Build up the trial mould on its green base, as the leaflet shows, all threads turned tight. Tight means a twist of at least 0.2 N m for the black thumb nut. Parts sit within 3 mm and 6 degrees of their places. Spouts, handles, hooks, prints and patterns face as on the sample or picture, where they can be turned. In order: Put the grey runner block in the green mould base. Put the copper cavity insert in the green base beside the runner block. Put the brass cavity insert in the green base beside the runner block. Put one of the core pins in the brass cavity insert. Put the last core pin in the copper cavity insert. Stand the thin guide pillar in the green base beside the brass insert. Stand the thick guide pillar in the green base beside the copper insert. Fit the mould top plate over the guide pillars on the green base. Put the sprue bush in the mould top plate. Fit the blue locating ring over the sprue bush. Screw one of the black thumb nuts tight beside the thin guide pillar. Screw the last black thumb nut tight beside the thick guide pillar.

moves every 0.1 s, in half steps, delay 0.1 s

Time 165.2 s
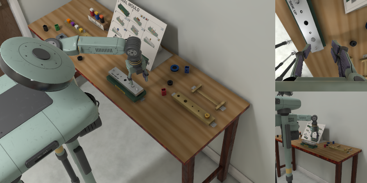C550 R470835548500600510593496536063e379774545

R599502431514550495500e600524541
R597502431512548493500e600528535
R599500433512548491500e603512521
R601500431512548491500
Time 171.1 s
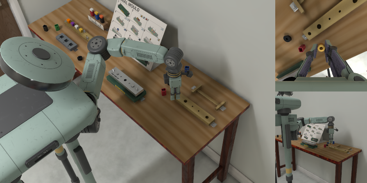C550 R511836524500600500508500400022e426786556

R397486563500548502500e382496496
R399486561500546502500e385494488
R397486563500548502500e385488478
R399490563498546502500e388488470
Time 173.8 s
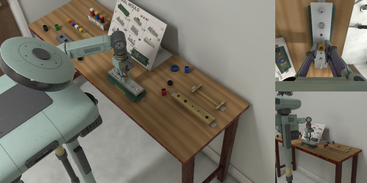C550 R452841561499600500425499434022e364788541

R500510500
R500512500
R500508500
hold
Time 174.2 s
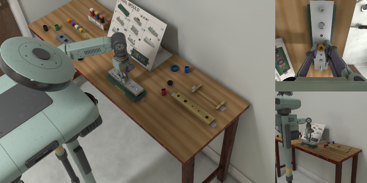C550 R452843561500600500425500434022e364789541

hold
R500504500500500500510
hold
hold
R500500500
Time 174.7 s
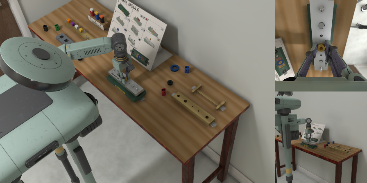C550 R452844561500600500425500434026e364789541

hold
hold
hold
hold
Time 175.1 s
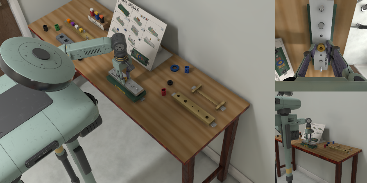C550 R452844561500600500425500434032e364789541

R500484500500500500527
R502466500502500500500
R518458505504500498500
R541462514506500494500
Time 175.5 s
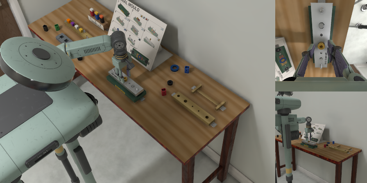C550 R452840561500600500425500434040e364787541

R573472524511500489500
R596484531515500487500
R614492538519502485500
R620498542521502483500
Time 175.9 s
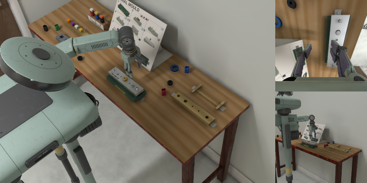C550 R469834566507599509425512435059e373784546

R622500540521500481500
R624502540521500481500
R620504540521500481500
R614510538521500483500
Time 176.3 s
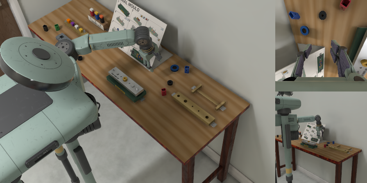C550 R494834575519595523427530438059e390784553

R592526529517500485500
R565540521513502487500
R537542514511500489500
R514536507508500494500
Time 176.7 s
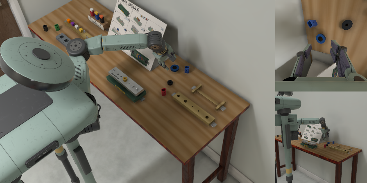C550 R512840580528590533431543442059e404787556

R504520502
R500508500
hold
hold
